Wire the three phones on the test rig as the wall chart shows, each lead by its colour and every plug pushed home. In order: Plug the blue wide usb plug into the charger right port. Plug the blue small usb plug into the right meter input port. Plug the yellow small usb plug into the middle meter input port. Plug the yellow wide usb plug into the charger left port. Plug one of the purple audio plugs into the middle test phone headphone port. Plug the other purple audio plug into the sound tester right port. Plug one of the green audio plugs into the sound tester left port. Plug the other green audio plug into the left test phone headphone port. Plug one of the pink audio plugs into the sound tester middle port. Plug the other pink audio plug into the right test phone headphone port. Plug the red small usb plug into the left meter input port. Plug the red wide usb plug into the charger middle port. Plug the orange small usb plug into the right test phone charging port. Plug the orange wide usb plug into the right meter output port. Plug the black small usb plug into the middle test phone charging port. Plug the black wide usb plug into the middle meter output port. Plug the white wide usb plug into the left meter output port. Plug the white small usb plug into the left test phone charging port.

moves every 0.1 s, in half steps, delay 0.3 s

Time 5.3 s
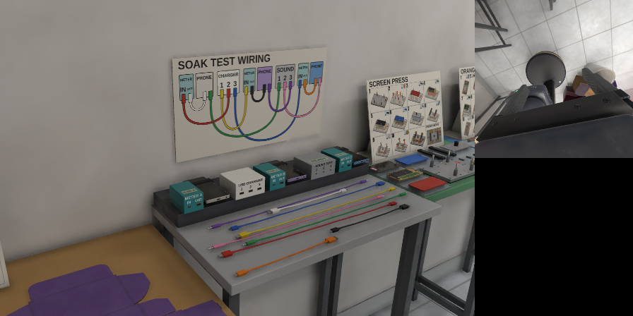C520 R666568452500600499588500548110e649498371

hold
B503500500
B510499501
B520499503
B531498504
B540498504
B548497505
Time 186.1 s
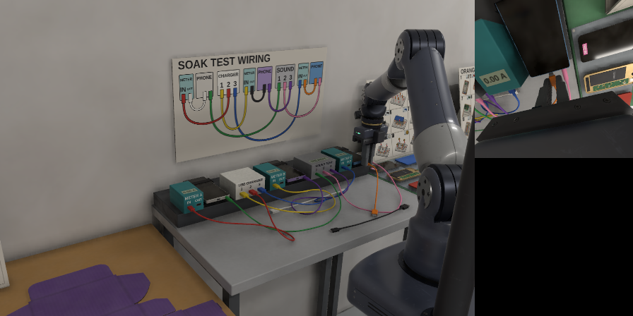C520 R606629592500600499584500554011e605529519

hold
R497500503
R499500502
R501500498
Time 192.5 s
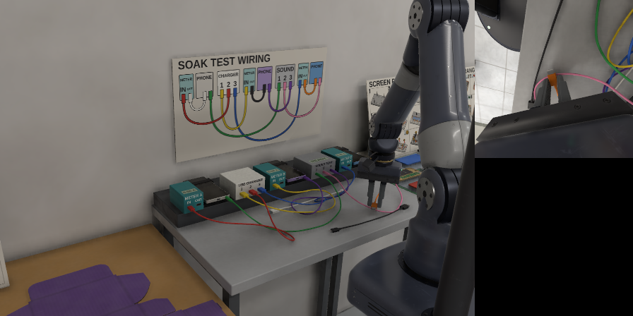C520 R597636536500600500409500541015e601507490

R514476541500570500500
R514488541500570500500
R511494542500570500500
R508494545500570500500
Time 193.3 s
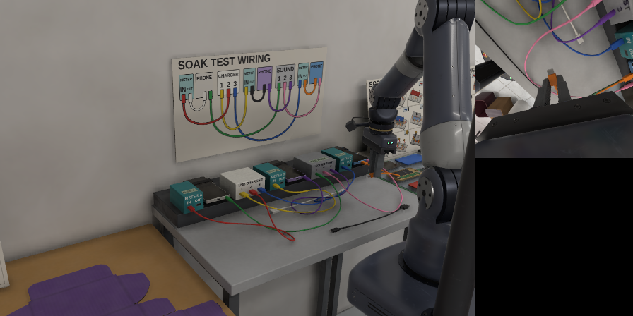C520 R600621553500600500484500599015e603507490

R489486556500570500500
R487484557502570501500
R482486559502568501500
R475490566500556500500
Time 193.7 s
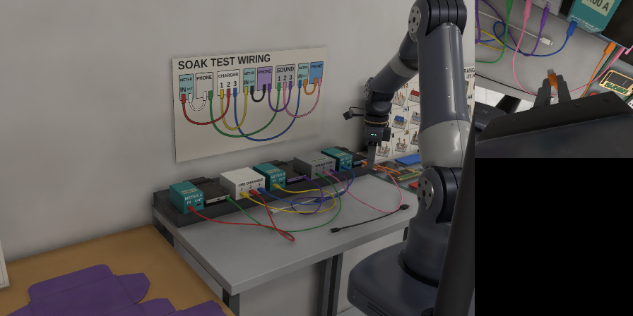C520 R599619564500600500538500592015e602510497

R470494570500544500500
R467502565502526501500
R467508554
R478516535
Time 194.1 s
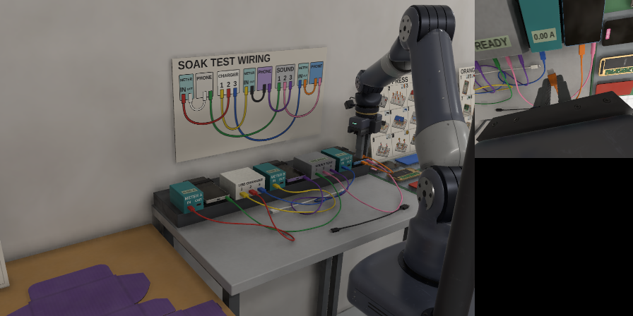C520 R595616578501600500577500563015e600516505

R490522516
R499516504
R500508500499500502507
R501508498
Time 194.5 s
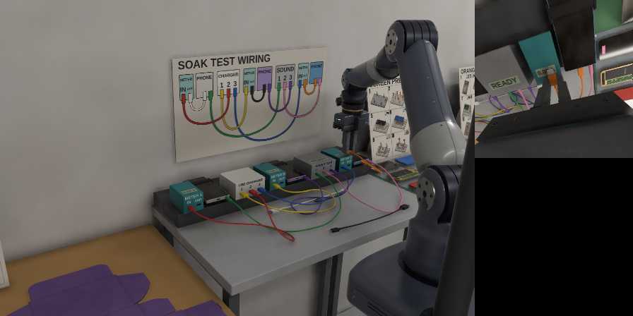C520 R589618590501600500584499554015e597524514

R501510498500500500500
hold
R501506498
hold
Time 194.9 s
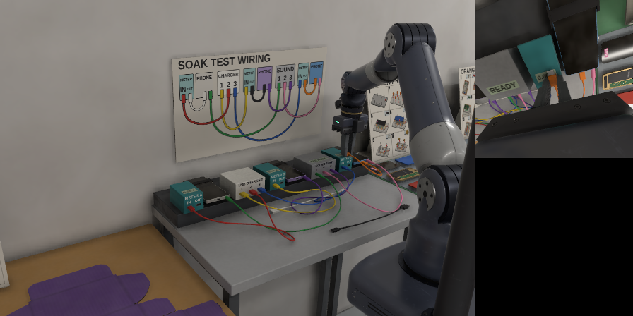C520 R589620591500600500584500554016e597525515

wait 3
R501506498500500500490
R501504498
R501496496
R505488491
R519486477
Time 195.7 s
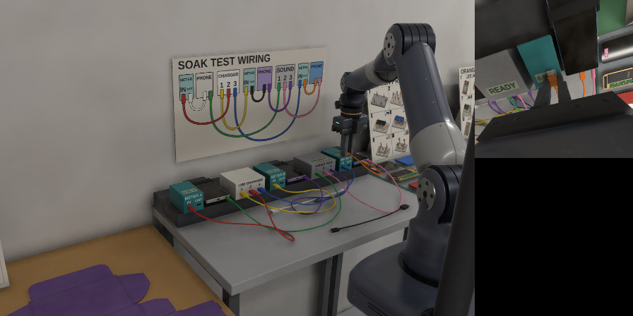C520 R589620591500600500584500554015e597525515

R531492460
R534504457
R528518463
R516536478
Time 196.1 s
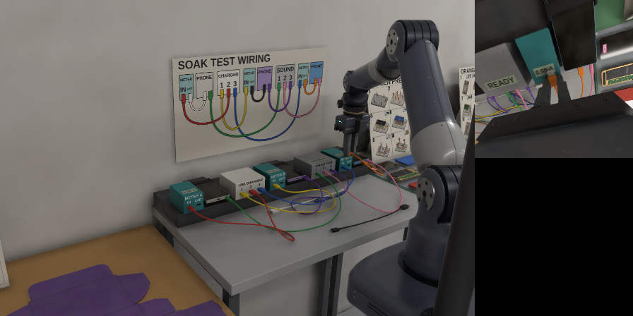C520 R591619587500600500584500554015e598523513

R505544491
R500538500
R500524500
R500512500
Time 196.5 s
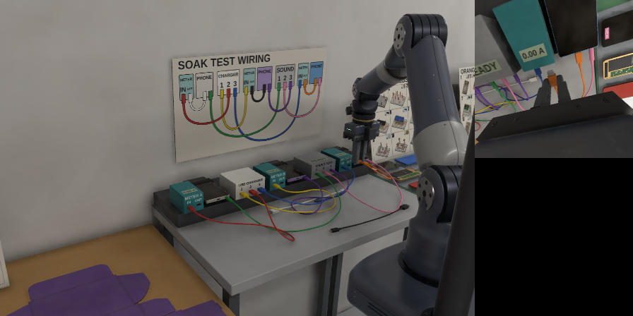C520 R596624581500600500584500554015e600520510

R501506498
hold
hold
hold
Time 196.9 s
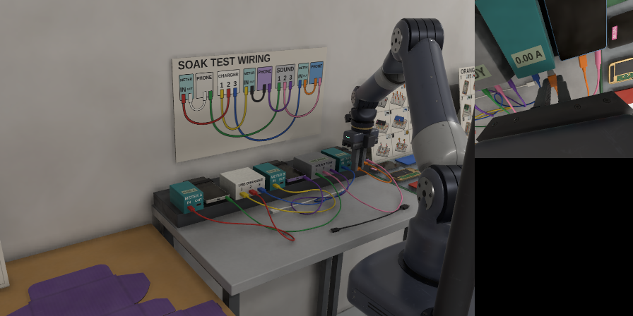C520 R596629581500600500584500554015e600522513

hold
R496498505
R489496513
R488498517
R490498518
R490498516
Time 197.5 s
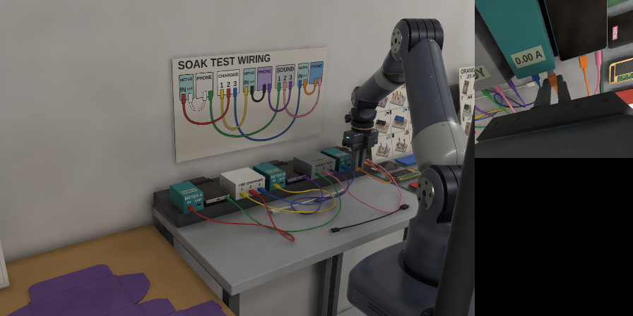C520 R595629582500600500584500554015e600523513

R490498518
R490498516
hold
R497498508
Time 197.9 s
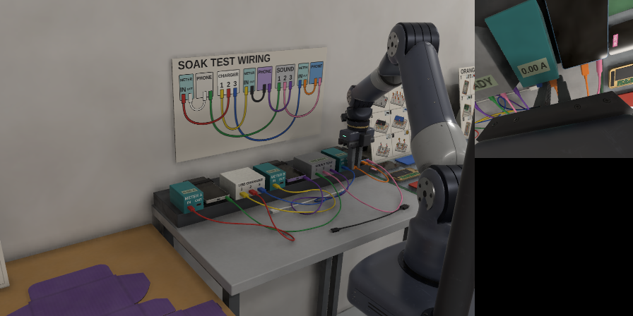C520 R593629585501600499584500554015e599525515

R499498504
R499500502
R501500498
hold
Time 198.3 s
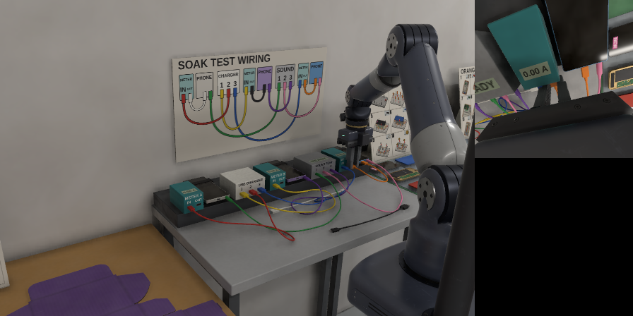C520 R593629585501600499584500554015e598525516

hold
R501498498500500500514
R501498498500500500505
hold
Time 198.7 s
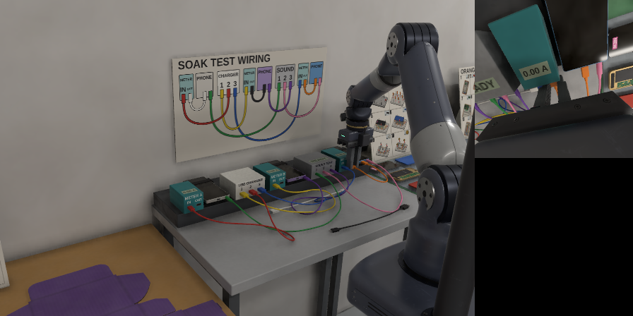C520 R593629585500600500584500554015e599525515

hold
R501498498
R503486497
R503470492500498500520
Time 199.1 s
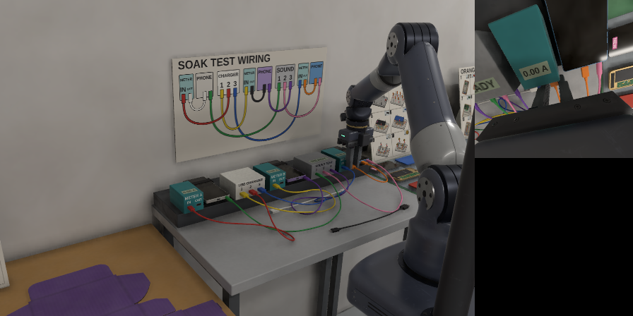C520 R593629585500600500584500554020e599525515

R496452475500488500500
R485446451500476500500
R472462416500456500500
R460484389500438500500
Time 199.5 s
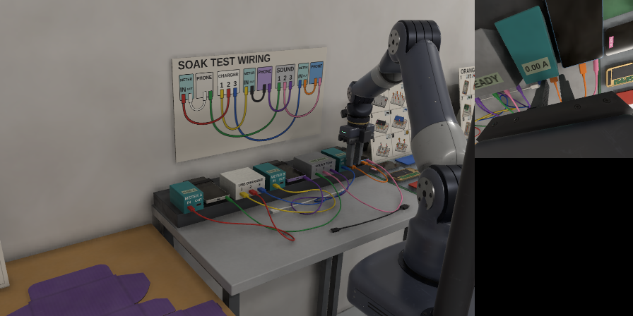C520 R593625584500600500583500555027e599523514

R452494380500432500500
R451496377500432500500
R452496376498430499500
R453496378498432499500
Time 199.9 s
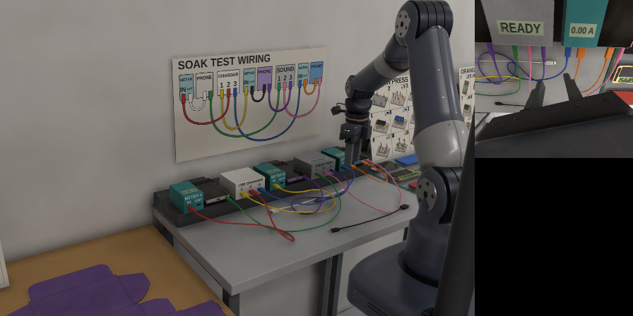C520 R586619565500600500558500582040e597512499

R451498377499430502500
R453498378499432502500
R452498380498432499500
R456502388498436499500
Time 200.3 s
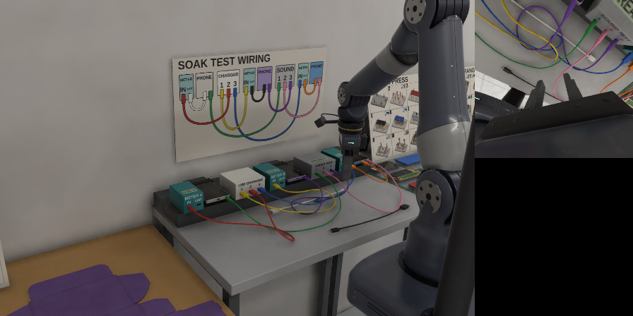C520 R575618538501600500508500600040e595504481

R465520410497448501500
R475536438499464502500
R486538468499482502500
R496530488
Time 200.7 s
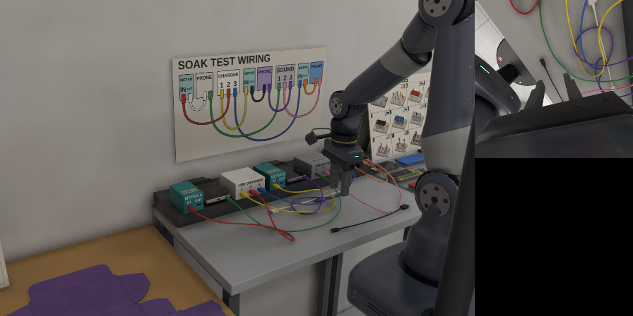C520 R565619513501600501460500592040e596499465

R501518498
R500508500498500499500
hold
hold
